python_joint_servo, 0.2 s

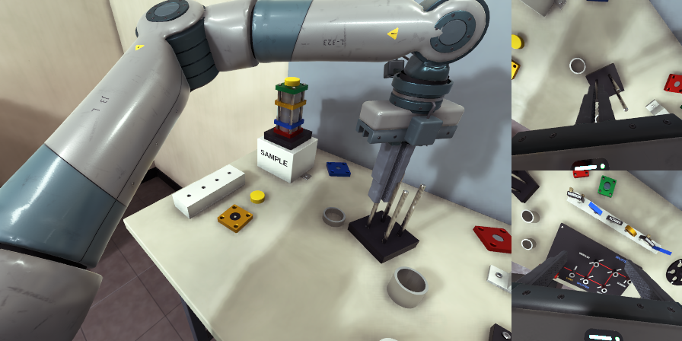R joints 6 133 21 117 140 -90 34, 365 -374 239, 0 0 -100, 0 -100 0, 128. L joints 114 11 -91 94 -67 92 -67, 537 -39 108, 0 0 -100, 51 -86 0, 7. Torso joints 514. Base. Head 23 35. Camera 135 33 397, 76 32 -57, 39 -92 0
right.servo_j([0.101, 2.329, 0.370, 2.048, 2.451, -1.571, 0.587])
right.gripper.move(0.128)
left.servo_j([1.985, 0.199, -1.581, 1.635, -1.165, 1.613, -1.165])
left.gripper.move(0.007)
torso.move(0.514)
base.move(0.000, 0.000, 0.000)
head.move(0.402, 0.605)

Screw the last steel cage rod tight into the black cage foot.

right.servo_j([0.101, 2.330, 0.371, 2.045, 2.453, -1.573, 0.586])
left.servo_j([1.921, 0.197, -1.500, 1.637, -1.219, 1.680, -1.781])
left.gripper.move(0.000)
